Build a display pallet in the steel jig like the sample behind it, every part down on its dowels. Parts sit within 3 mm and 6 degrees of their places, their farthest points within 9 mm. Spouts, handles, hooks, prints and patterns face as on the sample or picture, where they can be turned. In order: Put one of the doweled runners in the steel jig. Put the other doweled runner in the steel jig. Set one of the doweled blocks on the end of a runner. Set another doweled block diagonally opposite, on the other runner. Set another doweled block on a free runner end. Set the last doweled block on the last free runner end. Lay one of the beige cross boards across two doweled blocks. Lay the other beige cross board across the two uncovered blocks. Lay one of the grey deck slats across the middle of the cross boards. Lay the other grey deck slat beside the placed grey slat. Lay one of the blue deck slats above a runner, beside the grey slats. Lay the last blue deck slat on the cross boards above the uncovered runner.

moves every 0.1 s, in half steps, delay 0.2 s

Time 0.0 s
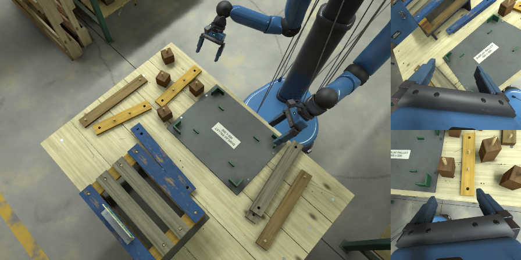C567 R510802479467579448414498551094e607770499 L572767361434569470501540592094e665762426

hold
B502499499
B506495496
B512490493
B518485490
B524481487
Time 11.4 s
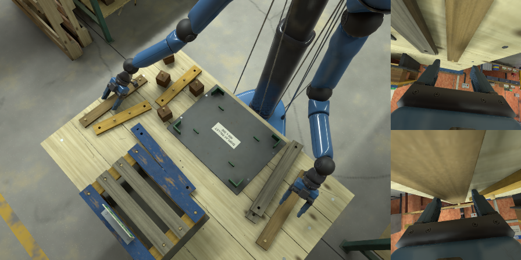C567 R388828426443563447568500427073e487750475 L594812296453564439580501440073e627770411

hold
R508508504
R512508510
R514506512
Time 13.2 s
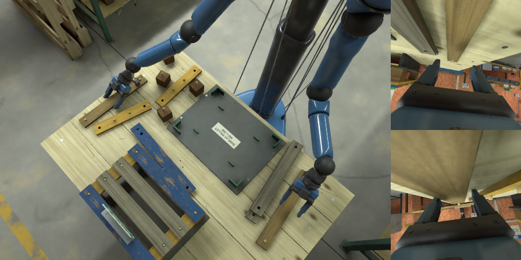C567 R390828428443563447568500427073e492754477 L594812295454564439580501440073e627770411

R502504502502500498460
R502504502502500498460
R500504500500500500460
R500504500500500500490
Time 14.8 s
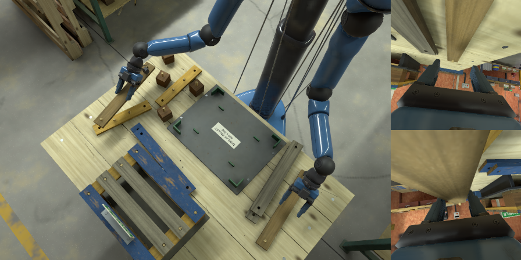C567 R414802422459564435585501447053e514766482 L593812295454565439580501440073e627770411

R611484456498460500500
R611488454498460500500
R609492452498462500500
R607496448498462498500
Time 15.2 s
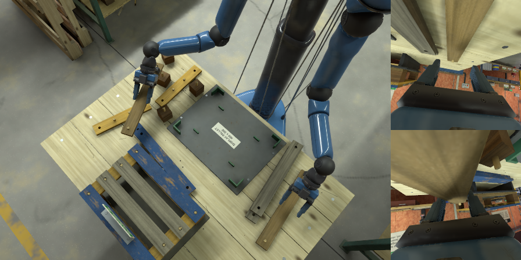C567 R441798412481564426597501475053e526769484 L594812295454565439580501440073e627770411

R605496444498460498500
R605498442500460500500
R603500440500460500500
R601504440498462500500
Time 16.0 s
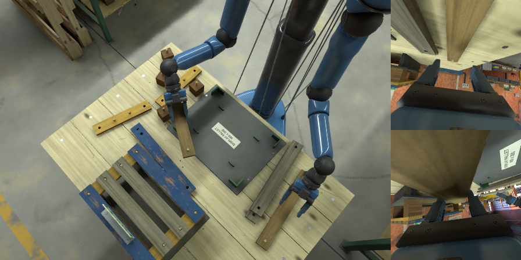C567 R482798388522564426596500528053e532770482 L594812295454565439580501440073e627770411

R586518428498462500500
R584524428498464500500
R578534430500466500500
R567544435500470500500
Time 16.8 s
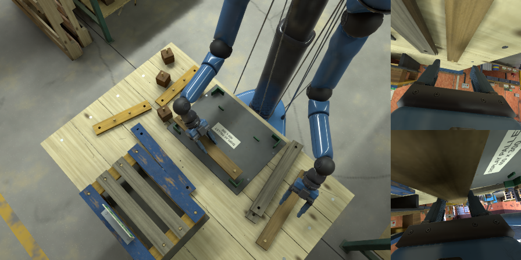C567 R514812361554563444572500570053e525765462 L594812295454565439580501440073e627770411

R500508498
hold
hold
hold
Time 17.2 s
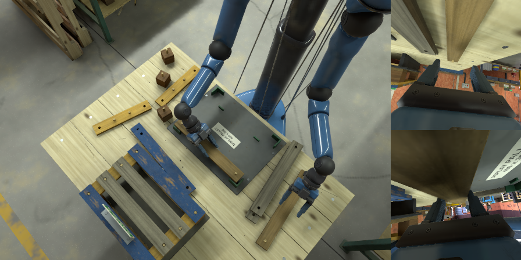C567 R515817360555564445571500571053e524763459 L593812296454565439580501440073e627770411

R502502502 L498506500
R502506504 L496514500
R502514504 L494524502
R500520502 L494536502
R500524500 L496542502
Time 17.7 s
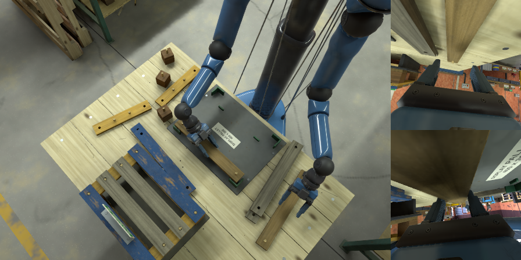C567 R516818360555564445571500571053e524763459 L593815295454564439580501440073e627770410

R502526500498500498500 L498542500
R502526500 L500538500500498498500
R504524500 L500532500
R504528500 L498520498
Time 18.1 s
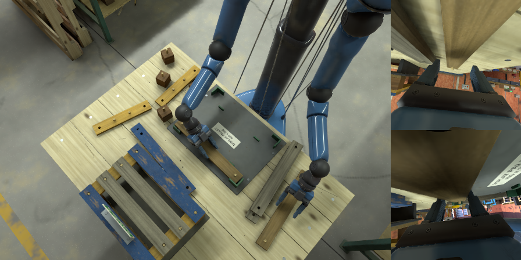C567 R515822360552567447571500570053e524763458 L592822296454564439580501440073e626770409

R504532500 L496512496
hold
hold
hold
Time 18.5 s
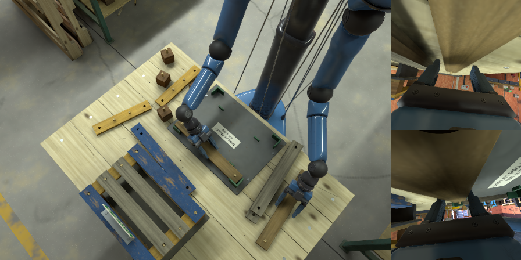C567 R515823360552567447571501570054e523762457 L593827296454564439580500440073e626769409

hold
R504528500
L494504494
L492506492
L490506490
L490506492
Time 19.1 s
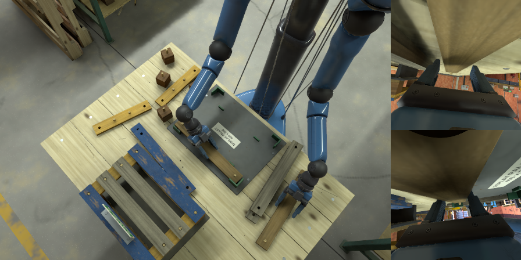C567 R515823360552568447571501570053e523762457 L593827296454565439580500440073e626769409

hold
hold
R504524500
R502520500492500492500
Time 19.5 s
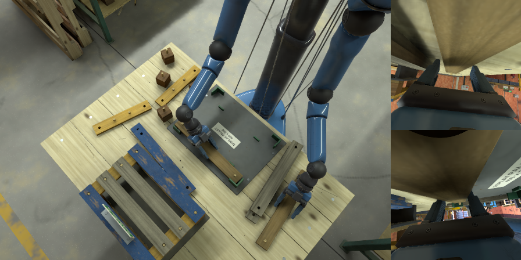C567 R515823360552568447571500570053e523762457 L592827296454565439580500440073e626769408

R502512500494500494500
R502506500496500496500 L496502496
R502500500498500498500
R500498500500500500500
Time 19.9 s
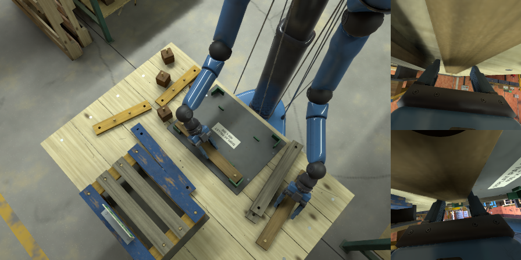C567 R515823360552568448571500570053e523763457 L592828295455565439580500440073e626769408

R502496498
R504496498
R506498496
hold
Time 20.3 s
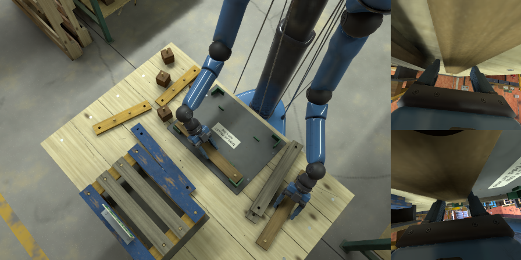C567 R516823360552568448571500570053e524763458 L591828295455565439580500440073e626769408

R502500498
hold
R500498500
hold
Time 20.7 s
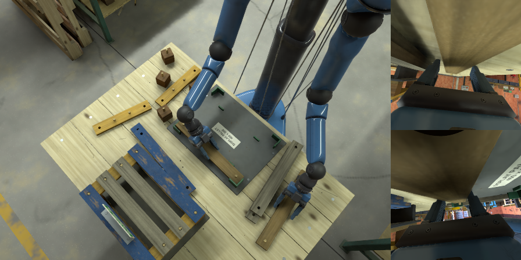C567 R516823359552568448571500570053e524763457 L591828295455565439580500440073e626769408

hold
hold
R500502502498500498500
R500504502
R500508500496500496500
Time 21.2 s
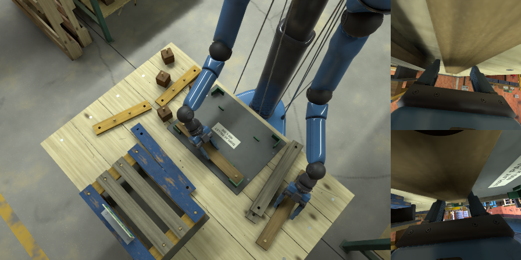C567 R516823359552568448571500570053e524763457 L591828295455565439580500440073e626769408

R500510500496500496500
R500510500496500496500
R500508500494500494500
R500508502
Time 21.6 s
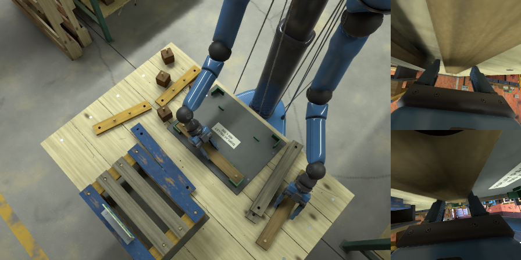C567 R516825359554565446571500570053e523762457 L591828295455565439580500440073e626769408

R500506502498500498500
hold
R500502500
hold
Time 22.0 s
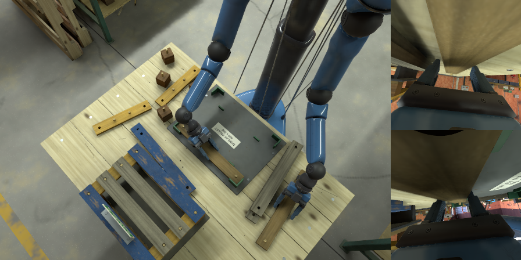C567 R516826359556561444571500570053e522762456 L591828295455565439580500440073e626769408

hold
R500500500
hold
hold
hold
R500498500
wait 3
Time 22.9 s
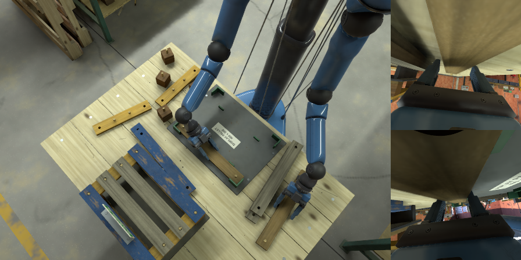C567 R516826359555562444571500570053e522762456 L591828295455565439580500440073e626769408

R500500500500500500528 L500498500500500500460
L500498500500500500460
L500500500500500500460
hold
L500500500500500500460
L500500500500500500490
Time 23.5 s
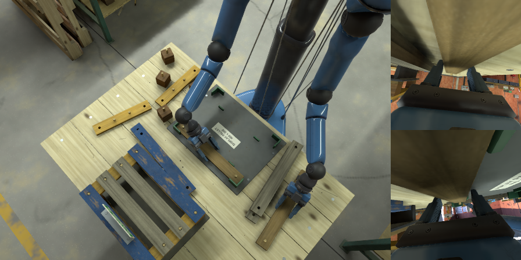C567 R516826359555562444571500570077e522762456 L591828295455565439580500440054e626769408

R500498502 L500498500500500500490
R500490502 L500490500500500500490
R500478500 L498474500
R500456494500502500500 L498448502
R504434484500508500500 L500426502
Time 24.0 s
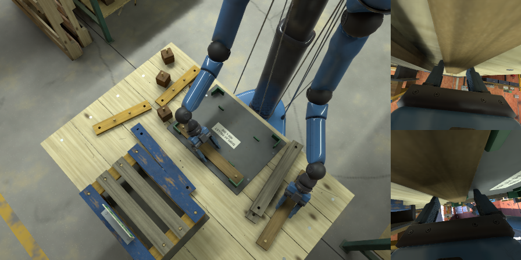C567 R516825359555562444571500570081e523762457 L591827295455565439580500440053e626769408

R509420464500518500500 L502408502
R515418446500526500500 L502398500
R516424432498530500500 L502396498
R516434430498530500500 L500404498
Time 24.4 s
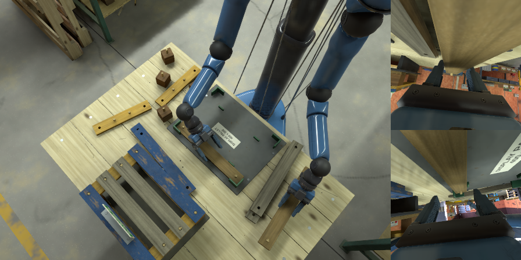C567 R517812355551562441576500565081e525764459 L591812295455565439580500440053e626770410

R511448442500526498500 L500424498498500502500
R509464460500520498500 L500444500
R504480478 L500466500
R502488490498504500500 L500484500
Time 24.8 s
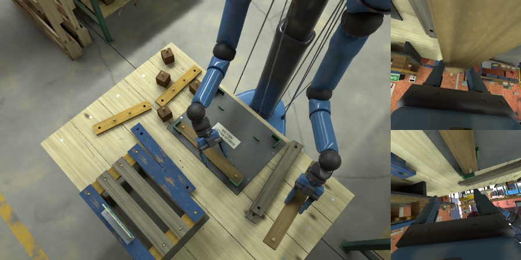C567 R520798341537562431588500548081e528763456 L592792295455565439580500441053e626769409

L500494500
hold
hold
hold
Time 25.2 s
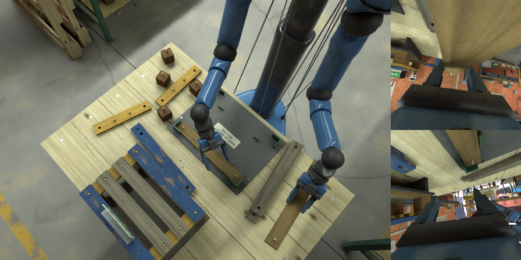C567 R521795338534561429590500543081e529762454 L592788295454564439580500441053e626769408

hold
L500498502
L502496504
L506496506
R502500500 L506496506
hold
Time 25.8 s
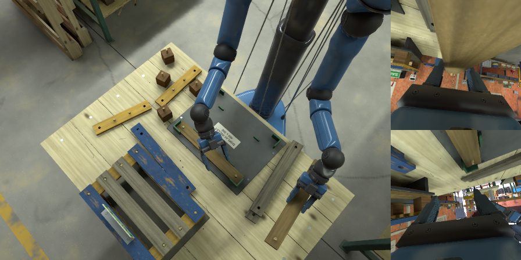C567 R521795338534561429590500543081e529762455 L592788295454564438580500441053e626769408

hold
hold
B498501498
B489503492
B477507484
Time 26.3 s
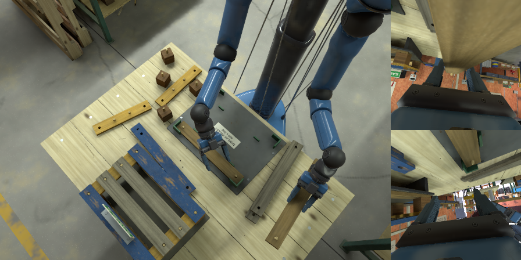C567 R521795338534561429590500543081e529762454 L592787295454564438580500441053e626769409

B465512476
R510490510500500502500 B455516469
B448518463
B445520460
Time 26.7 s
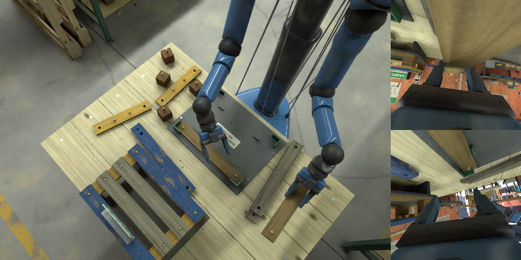C567 R522796348530561427593499538081e536762463 L591788302451565441577500436053e631769413

B445520460
B447519462
B453517465
B461514471
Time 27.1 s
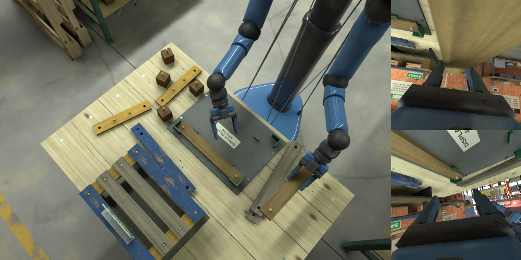C567 R533795375520562424597500525081e562762488 L595787320443564448568500426053e649769425

B471510478
B483506487
hold
L492504496
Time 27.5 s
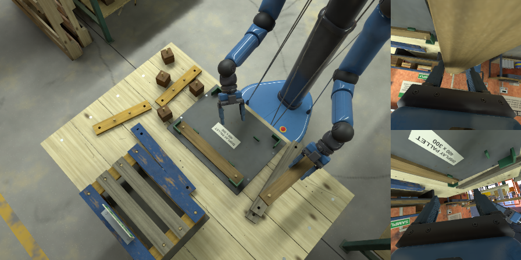C567 R539794388514562422598500518081e576762498 L597787329440564452562500422053e658769429

hold
hold
hold
hold
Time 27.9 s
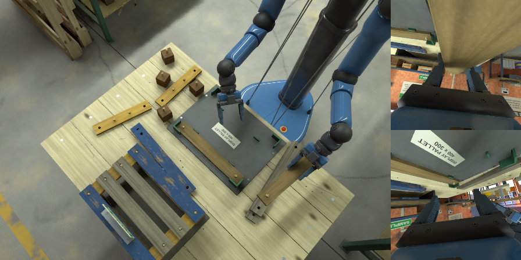C567 R536796387515562423598500518081e575762498 L594788327440565453562500422053e657769428

R504498502 L506498502 B500500500
R500510500e500512500 L500510500e500512500
R496528498e500528500 L496528498e500528500
R496544498e500540500 L496542500e500540500
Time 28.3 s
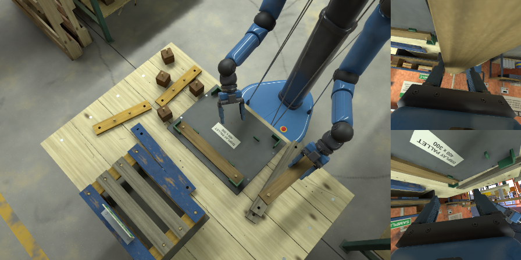C567 R538796387514562423598500518081e575763497 L596788328440564452562500422053e657770428

R500550500e500542500 L500550500e500542502
R502546502e500542500 L502546502e500542502
R502540502e500542500 L502538502e500542500
R502540502e500542500 L502540502e500542500
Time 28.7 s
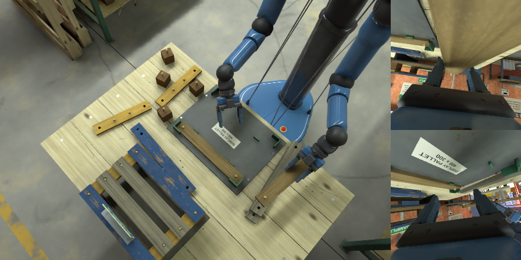C567 R537806387514562423598500518081e575770497 L595798327440564453562500422053e657777429

R500542500e500542500 L500542500e500542500
R498542500e500542500 L500540500e500542500
R500534500e500542500 L500532500e500542498
R502518500e500534500 L500518500e498532496
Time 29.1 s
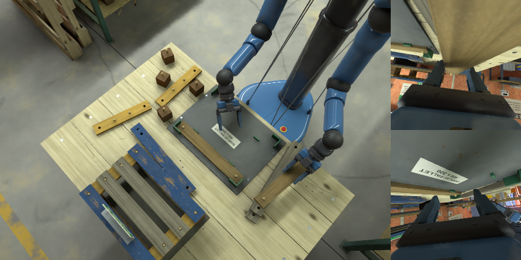C567 R537816387514562423598500518081e575781498 L595808328440564452562500422053e657789429

hold
R500498502
L502498502
hold
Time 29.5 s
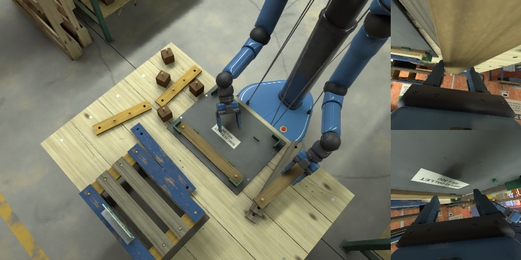C567 R537818387514562423598500518081e575786498 L595811327440564452562500422053e657793428

hold
R500490502 L496500506500504500500
R496476506500504500500 L492498516500508500500
R480456522500518500500 L481498534500516500500
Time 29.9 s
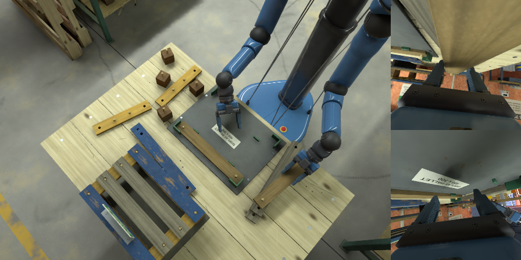C567 R537818387514562423598500518081e575786498 L595811328440564453562500422053e657793428

R461440541500536500500 L473498549500522500500
R438442567500556500500 L465498561500530500500
R420452586500572500500 L458496569500536500500
R412466598500582500500 L458498573500536500500
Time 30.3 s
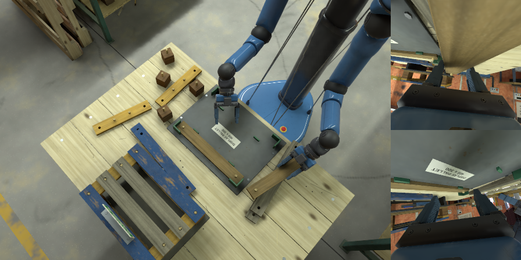C567 R531808393499562421600500499081e577788501 L590811336434564461551500414053e658793430

R408478604500586500500 L458498573500536500500
R406486608500588500500 L458498573500538500500
R407490612500588500500 L458498571500538500500
R409496614500588500500 L458500573500536500500
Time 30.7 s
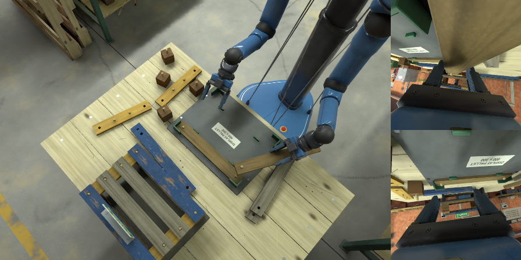C567 R509801418449562440576499435081e585792513 L580810354425565484521500402053e658793433

R411498616500590500500 L460500573500536500500
R415500618502590500500 L460498573500536500500
R417504618502590500500 L460498571500538500500
R419506618502588500500 L462498571500538500500
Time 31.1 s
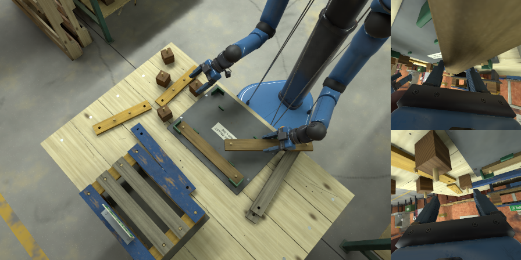C567 R492800440425562478527499404081e584792512 L572811368424565502497499400053e657793433

R423506618502588500500 L462500573502536500500
R427508618502588500500 L462502573500536500500
R431512616502588500500 L464500573500536500500
R438518609502584500500 L464500571500536500500
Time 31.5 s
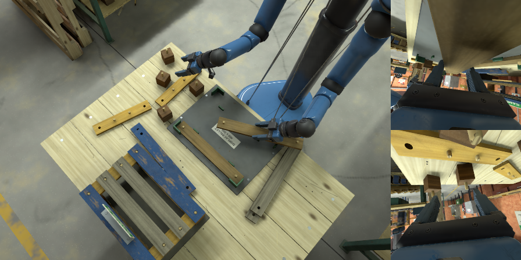C567 R474801470430562535455499411081e570786503 L562811386428565526466499406053e653793431

R444524599502578498500 L464502571500536500500
R456530575500560498500 L466506569500536500500
R473532549500540500500 L471508563500534500500
R487524526500520500500 L477510551500526500500
